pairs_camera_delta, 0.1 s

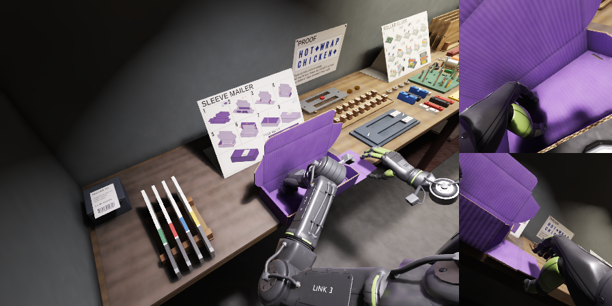R 513 48 875, -35 13 93, -38 -93 -2, 61, tips 15 9 124, 21 84 126, 4 85 126, -13 85 122, -28 87 109. L 243 138 804, 15 76 63, 49 49 -72, 45, tips 15 -16 125, 21 -76 126, 4 -77 125, -12 -78 122, -27 -80 109. Base. Camera 1495, -7 -72 -69

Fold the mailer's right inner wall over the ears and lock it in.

R: position x=-6 y=-17 z=-2 grip=-1 thumb thumb_x=+0 thumb_y=+0 thumb_z=+0 index index_x=+0 index_y=+0 index_z=+0 middle middle_x=+0 middle_y=+0 middle_z=+0 ring ring_x=+0 ring_y=+0 ring_z=+0 little little_x=-1 little_y=-1 little_z=+1 | L: position x=+3 y=+11 z=+4 rotation rx=-1.8 ry=+0.9 rz=-0.7 grip=+1 thumb thumb_x=+0 thumb_y=+0 thumb_z=+0 index index_x=+1 index_y=-1 index_z=+0 middle middle_x=+1 middle_y=-1 middle_z=+2 ring ring_x=+0 ring_y=+0 ring_z=+0 little little_x=+0 little_y=+0 little_z=+0 | base forward=+0 left=+0 turn_left=+0.0
